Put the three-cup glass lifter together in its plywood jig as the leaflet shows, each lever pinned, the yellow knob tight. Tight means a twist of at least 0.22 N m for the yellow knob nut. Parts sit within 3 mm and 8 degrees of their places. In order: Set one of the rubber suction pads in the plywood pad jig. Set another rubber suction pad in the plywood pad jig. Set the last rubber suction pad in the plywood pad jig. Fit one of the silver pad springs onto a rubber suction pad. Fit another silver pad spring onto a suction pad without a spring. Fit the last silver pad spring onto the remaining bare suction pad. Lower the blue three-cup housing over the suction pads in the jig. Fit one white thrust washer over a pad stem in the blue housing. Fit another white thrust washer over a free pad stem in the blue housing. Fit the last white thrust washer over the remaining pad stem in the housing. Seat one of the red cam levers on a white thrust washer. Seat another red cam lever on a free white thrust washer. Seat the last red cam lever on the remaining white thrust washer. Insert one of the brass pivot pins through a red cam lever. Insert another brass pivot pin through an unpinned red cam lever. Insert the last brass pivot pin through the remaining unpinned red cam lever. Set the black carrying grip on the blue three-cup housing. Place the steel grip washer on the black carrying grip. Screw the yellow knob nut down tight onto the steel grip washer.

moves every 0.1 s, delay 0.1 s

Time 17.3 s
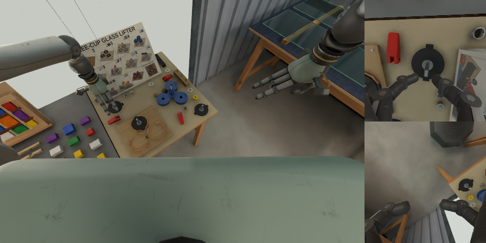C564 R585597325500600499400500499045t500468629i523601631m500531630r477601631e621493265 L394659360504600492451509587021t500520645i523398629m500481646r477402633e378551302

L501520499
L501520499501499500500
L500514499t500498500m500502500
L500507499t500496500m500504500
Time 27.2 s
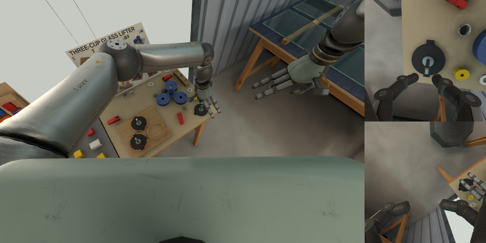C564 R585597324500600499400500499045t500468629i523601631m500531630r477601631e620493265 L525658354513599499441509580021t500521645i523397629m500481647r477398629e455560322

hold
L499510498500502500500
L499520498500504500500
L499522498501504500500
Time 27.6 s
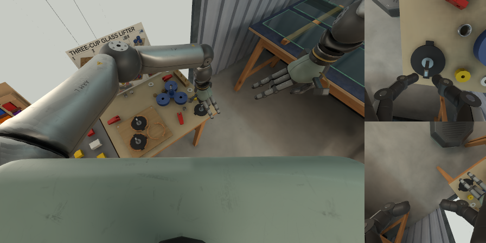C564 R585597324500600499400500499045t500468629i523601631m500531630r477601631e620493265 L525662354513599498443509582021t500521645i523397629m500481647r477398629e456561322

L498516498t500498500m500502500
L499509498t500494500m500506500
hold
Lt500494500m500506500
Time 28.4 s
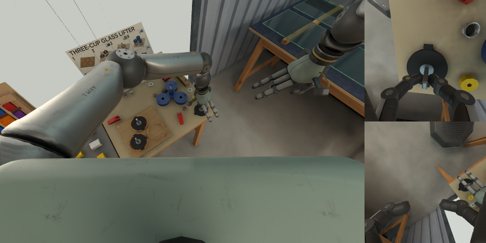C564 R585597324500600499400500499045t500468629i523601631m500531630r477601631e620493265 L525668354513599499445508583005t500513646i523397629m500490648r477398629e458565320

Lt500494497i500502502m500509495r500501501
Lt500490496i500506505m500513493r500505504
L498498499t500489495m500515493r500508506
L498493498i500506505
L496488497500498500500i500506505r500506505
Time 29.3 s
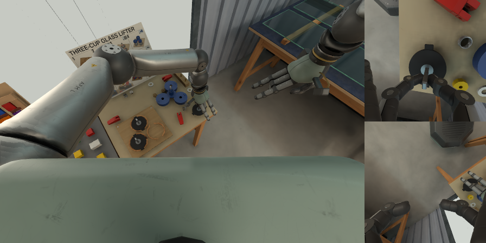C564 R585597324499600499400499499045t500468629i523601631m500531630r477601631e620493265 L520662351513599501435508576002t500511645i523408638m500492646r477411639e447564323

L456488475499469500500i500502501r500507504
L456492475500469500500i500502501r500507504
L455496474500468500500i500503501r500506503e455505492
L456498475500468500500i500503502e461495493
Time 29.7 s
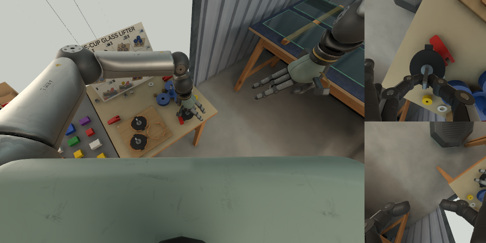C564 R585597324500600499400500499045t500468629i523601631m500531630r477601631e620493265 L502658341512599506409509540002t500511645i523413641m500492646r477419643e425565322

L455500475499468500500i500504502e463495491
L455500475499468500500i500504502e466491491
L455500475499469500500e468490490
L456499476500469500500i500502501e469496487
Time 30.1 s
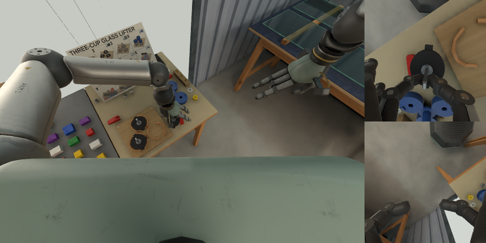C564 R585597325499600499400499499045t500468629i523601631m500531630r477601631e620493265 L482658331508599511401509493002t500511645i523417643m500492646r477422645e407563318

L458499477500470501500i500503501e471494488
L461501478500473501500e477490490
L474506485500481500500e484496492
L486511491499490500500i500502501e493503495
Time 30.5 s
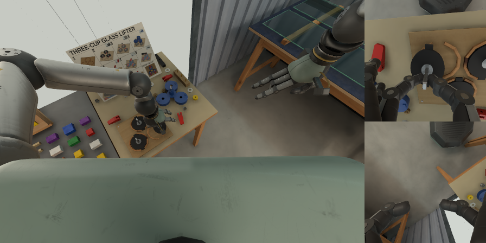C564 R585597325500600499400500499045t500468629i523601631m500531630r477601631e621493265 L467657323503599513411509455001t500511645i523420644m500492646r477422645e395559313

L495508496e498504498
L498503499500499500500
hold
hold
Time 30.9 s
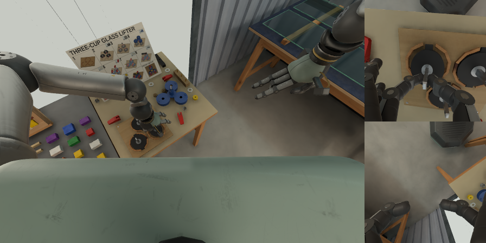C564 R585597325500600499400500499045t500468629i523601631m500531630r477601631e621493265 L461661320501599513418509443001t500511644i523423645m500492646r477422645e392561312

hold
L500501498501500500500
L500503498502500499500
L499505498503501499500
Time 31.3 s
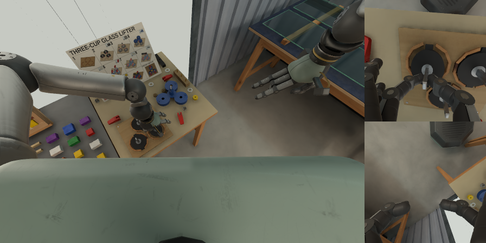C564 R585597325500600499400500499045t500468629i523601631m500531630r477601631e621493266 L461661320501599513418509443001t500511644i523423645m500492646r477422645e392561312

L499504499
L499504499
L500504499
L500504499
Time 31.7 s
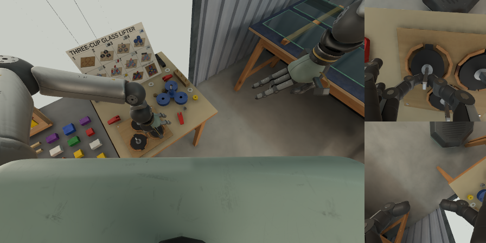C564 R585597325500600499400500499045t500468629i523601631m500531630r477601631e621493266 L461663319502599516418511444001t500511644i523423645m500492646r477422645e392563311

L500503499
L499503499
L499502499
hold
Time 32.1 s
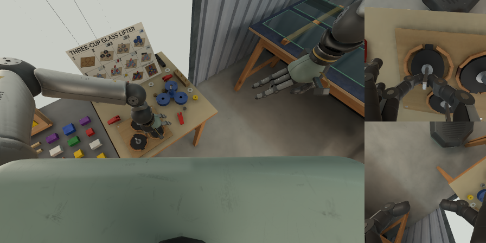C564 R585597325500600499400500499045t500468629i523601631m500531630r477601631e621493266 L461665319502599516418511444001t500511644i523423646m500492646r477422645e392564310

L499499499
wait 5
Lt500495498m500508496
Lt500499500m500501500
Lt500501500m500499500
hold
Lt500501500m500500499
Lt500501500m500499500
Lt500505500m500496500
Lt500507500i500488493m500492500r500488494
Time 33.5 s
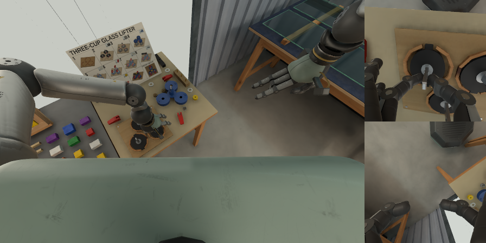C564 R585597325500600499400500499045t500468629i523601631m500531630r477601631e621493266 L461665320502599516418511444005t500513645i523423646m500490647r477422645e392564310

Li500483490m500494500r500486492
Lt500502500i500483490m500497500r500483489
L499493499i500488492r500487491
L498478500i500491493r500490492
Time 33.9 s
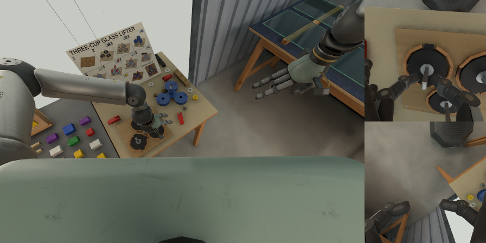C564 R585597325500600499400500499045t500468629i523601631m500531631r477601631e621493266 L461665320502599516418511444017t500519645i523411639m500484647r477412640e392564310

L492472508499502499500t500503500i500493494m500497500r500493494
L480480521498507499500t500507500m500493500
L469488532498511500500t500510500m500490500
L464492539498513500500
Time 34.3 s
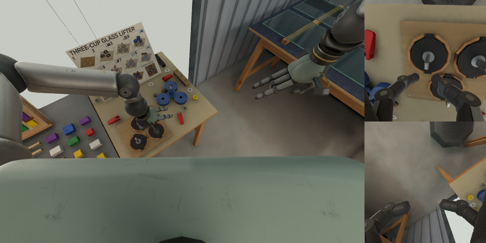C564 R585597325499600499400499499045t500468629i523601631m500531630r477601631e620493266 L457657324504599515415511448022t500521645i523399630m500481647r477399630e386558308

L461493541497514500500m500496500e482485487
L461493541497514500500t500502500r500499500e488487491
L462495541498513500500e493489495
L464499540498513500500
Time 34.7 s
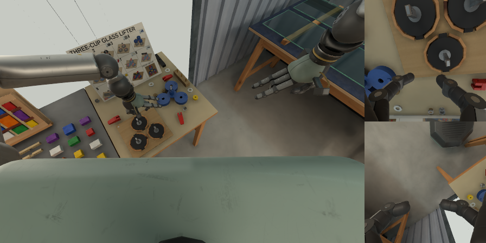C564 R585597325500600499400500499045t500468629i523601631m500531630r477601631e621493266 L441654342506599509407509466036t500528645i523398629m500474647r477397629e378552302

L462503541498514501500
L463508540498514501500
L463510541498514501500
L463511540498514501500
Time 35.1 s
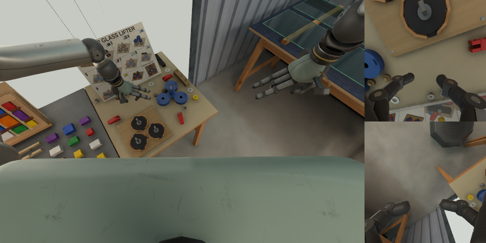C564 R585597325500600499400500499045t500468629i523601631m500531630r477601631e621493265 L427654357507600505402508482036t500528645i523398629m500474647r477397629e380550304

L465512537499513501500
L470514532499511502500
L477515523499508502500
L488517512500504501500
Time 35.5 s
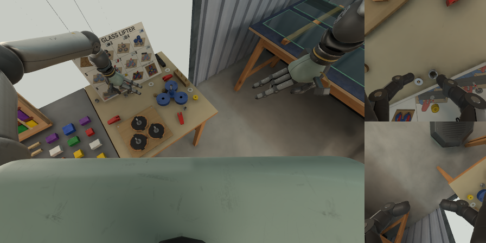C564 R585597324500600499400500499045t500468629i523601631m500531630r477601631e621493265 L410661376507600499400507504036t500528645i523398629m500474647r477397629e391553312

L496515503
L499508500
hold
hold
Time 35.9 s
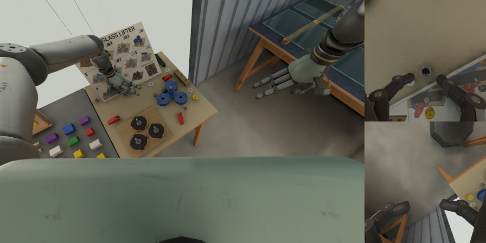C564 R585597324500600499400500499045t500468629i523601631m500531630r477601631e621493265 L407667380506600499400506508036t500528645i523398629m500474647r477397629e398558315

hold
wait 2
L501499498
hold
hold
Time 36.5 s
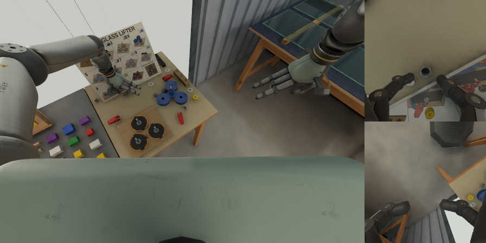C564 R585597324500600499400500499045t500468629i523601631m500531630r477601631e621493265 L407667380506600499400506507036t500528645i523398629m500474647r477397629e398558315

hold
L500500499
L500502499
L500504499
L500505500501501500500
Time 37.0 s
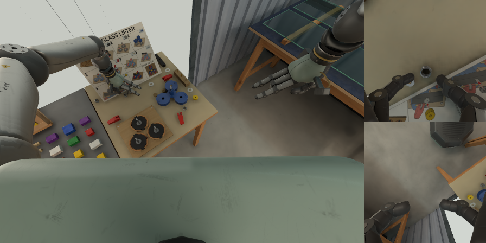C564 R585597324500600499400500499045t500468629i523601631m500531630r477601631e621493265 L407668380506600499400506507036t500528645i523398629m500474647r477397629e398558315

L501505499
L500504498
L500504498
L500504499
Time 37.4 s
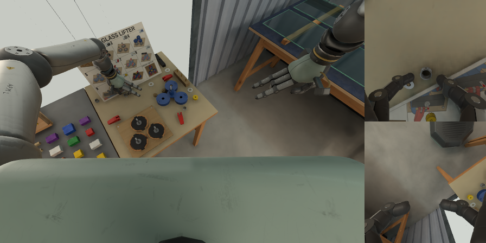C564 R585597324500600499400500499045t500468629i523601631m500531630r477601631e621493265 L408670380506600500401506508036t500528645i523398629m500474647r477397629e399560315

L500504499
L500503498
L500504498
L499504499
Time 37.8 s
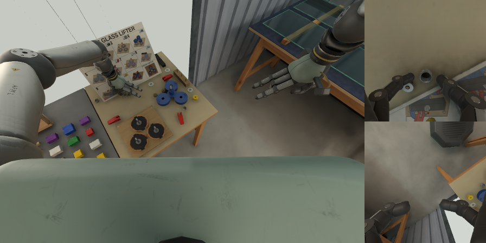C564 R585597324500600499400500499045t500468629i523601631m500531630r477601631e621493265 L408672380506600500401506508036t500528645i523398629m500474647r477397629e400561315

L500504498
L500504498
L500503498
L500499498
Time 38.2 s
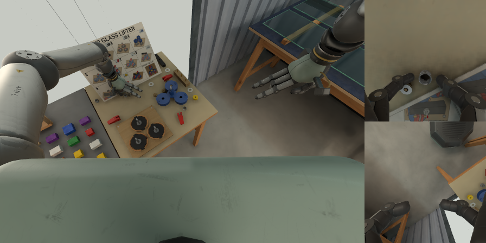C564 R585597324500600499400500499045t500468629i523601631m500531630r477601631e621493265 L407674381505600500400505508036t500528645i523398629m500474647r477397629e401563316

hold
hold
hold
hold
hold
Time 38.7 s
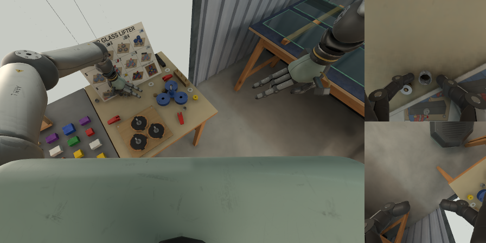C564 R585597324500600499400500499045t500468629i523601631m500531630r477601631e621493265 L408674380505600500400505508036t500528645i523398629m500474647r477397629e401563315

Lt500497500m500504500
Lt500493500m500507500
Lt500490500
Lt500495500m500505500
Lt500495500m500505500
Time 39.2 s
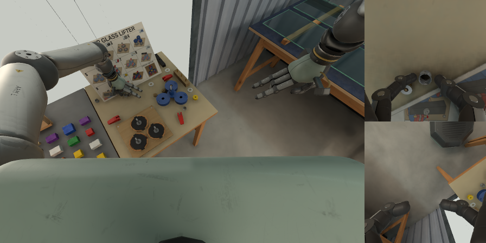C564 R585597324500600499400500499045t500468629i523601631m500531630r477601631e621493265 L407674380506600500400506508029t500525645i523398629m500478647r477397629e401563315

Lt500499500m500503499
Lt500495498i500503503m500508497r500502502
Lt500494498i500506505m500510496r500506505
Li500506505m500509497r500507506
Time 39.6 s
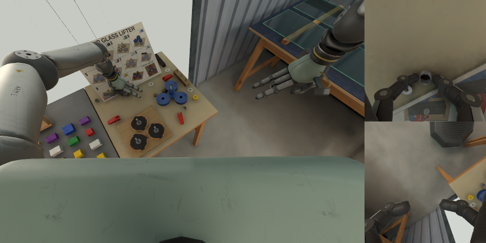C564 R585597324500600499400500499045t500468629i523601631m500531630r477601631e621493265 L408674380506600500401506508021t500520645i523398629m500482647r477397629e401563315

Lt500494498i500506505r500506505
L501495498i500506505r500506505
L501489498500499501500i500507505r500506505
L504486491i500507504r500506504
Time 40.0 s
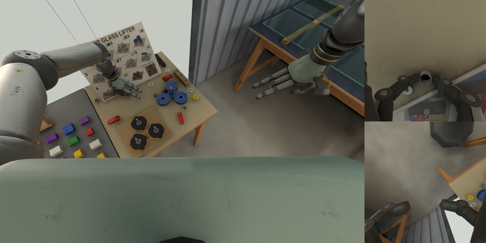C564 R585597324500600499400500499045t500468629i523601631m500531630r477601631e621493265 L408673380506600500401506508019t500519644i523405636m500483646r477405636e400562315

L511487479500498500500i500506504
L518485467500496499500i500507504
L523483458500495499500i500507504
L526482454500496500500i500504502r500497498
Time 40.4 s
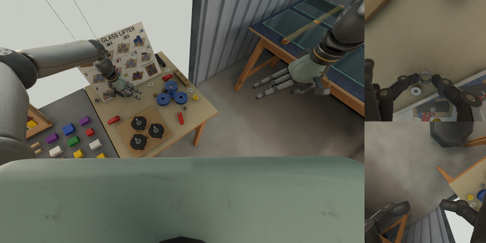C564 R585597324500600499400500499045t500468629i523601631m500531630r477601631e621493265 L411668374505600500400505506019t500519644i523412640m500483646r477414642e390557310

L528482452499496500500i500503502e478490484
L528482452499495500500i500503501e483491487
L528482453499495500500e486493488
L527482454499496499500e489494490
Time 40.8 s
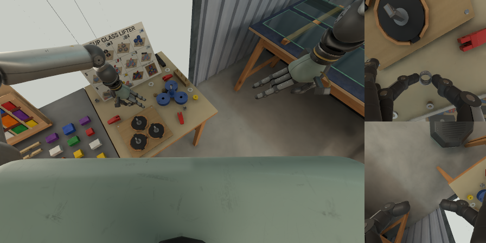C564 R585596325500600499400500499045t500468629i523601631m500531631r477601631e621493265 L424659353505600501400505498019t500519644i523419644m500483646r477415642e378552302

L526483455499496499500i500502501
L521490463499496500500
L514501476
L507507487
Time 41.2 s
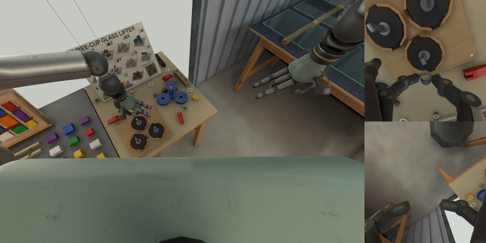C564 R585596325500600499400500499045t500468629i523601631m500531630r477601631e621493265 L435653335505600501401505491019t500519644i523422645m500483646r477415642e374551299

hold
hold
hold
hold
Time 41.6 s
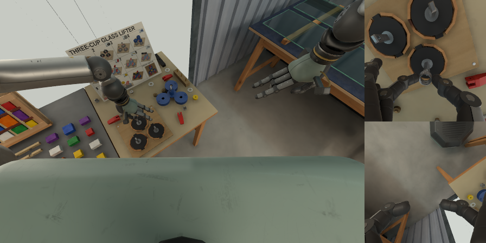C564 R585597325500600499400500499045t500468629i523601631m500531630r477601631e621493265 L436655331505600500401505491019t500519644i523422645m500483646r477415642e375552299

L500500498
L500503498
L499505498
L499505499
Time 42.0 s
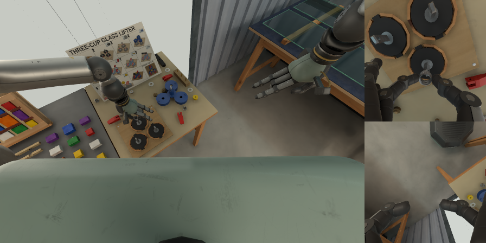C564 R585596325500600499400500499045t500468629i523601631m500531630r477601631e621493265 L436656331505600500401505491019t500519644i523422645m500483646r477414642e375552299

L499505499501500499500
L500505499
L500505498
L500505499
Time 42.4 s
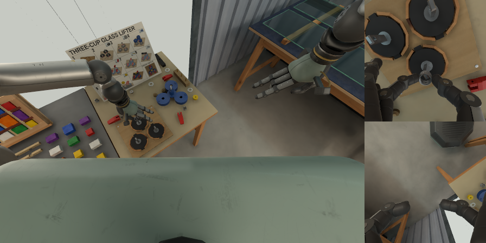C564 R585596325500600499400500499045t500468629i523601631m500531630r477601631e621493265 L436658331506600501401506491019t500519644i523422645m500483646r477414642e374554298

L500505499
L500505499
L500505499
L499505499
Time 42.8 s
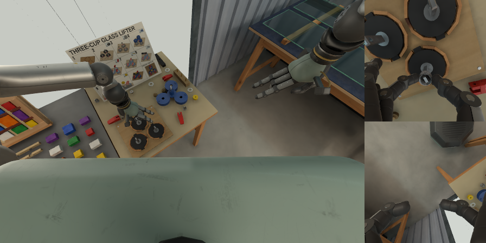C564 R585596325500600499400500499045t500468629i523601631m500531630r477601631e621493265 L436661331506600501401506491019t500519644i523422645m500483646r477414642e375555298

L499505499
L500505499
L500505499
L500505499
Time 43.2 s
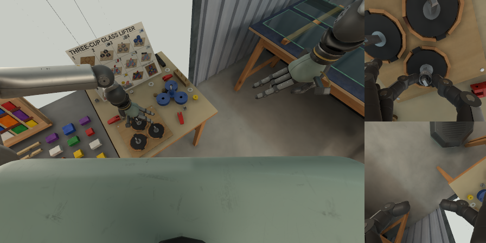C564 R585596325500600499400500499045t500468629i523601631m500531630r477601631e621493265 L436663331506600501401506491019t500519644i523422645m500483646r477414642e375556299

L500505499
L499505499
L499505499
L500505499
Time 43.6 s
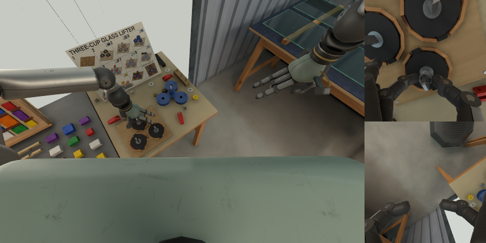C564 R585596325500600499400500499045t500468629i523601631m500531630r477601631e621493265 L436665331506600501401506491019t500519644i523422645m500483646r477414642e376558299

L500505499
L500505499
L500504500
L500502500
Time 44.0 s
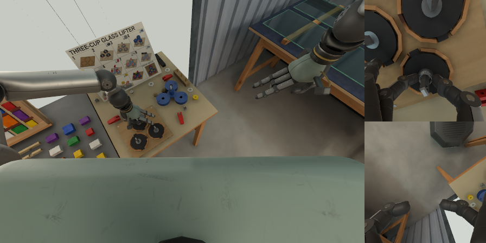C564 R585596325500600499400500499045t500468629i523601631m500531630r477601631e621493265 L436668331506600501401506491019t500519644i523422645m500483646r477414642e376559299

hold
L500499499
hold
hold
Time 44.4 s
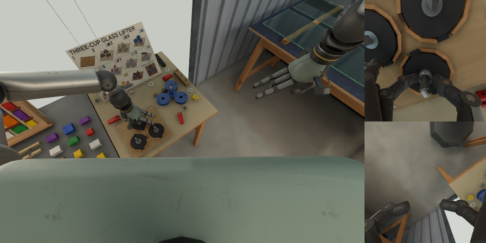C564 R585596325500600499400500499045t500468629i523601631m500531630r477601631e621493266 L436669331506600501401506491018t500519644i523422645m500483646r477414642e376559299

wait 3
Lt500497499m500504499r500499499
Lt500499500m500501500r500499500
Lt500501500m500499500
Lt500501500
Lt500501500m500499500
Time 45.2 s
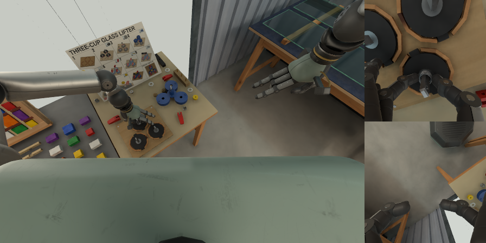C564 R585596325500600499400500499045t500468629i523601631m500531630r477601631e621493265 L436669331506600501401506491020t500520644i523422645m500482646r477415642e376559299

Lt500502500i500498499m500498500
Lt500504500m500496500r500499500
hold
Li500489494m500497500r500493495
Lt500502500i500485491r500490493
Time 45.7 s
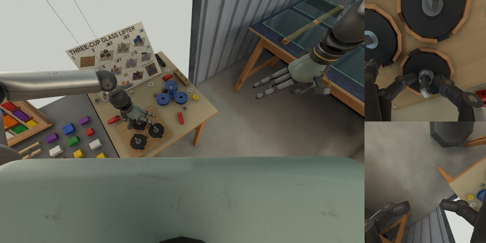C564 R585596325500600499400500499045t500468629i523601631m500531630r477601631e621493265 L436669331506600501401506491027t500523645i523421645m500478646r477412641e376559299

L500495499i500485490r500491494
L500486499i500487491m500499500
L500477500i500491493r500492493
L500473500i500494495r500494495
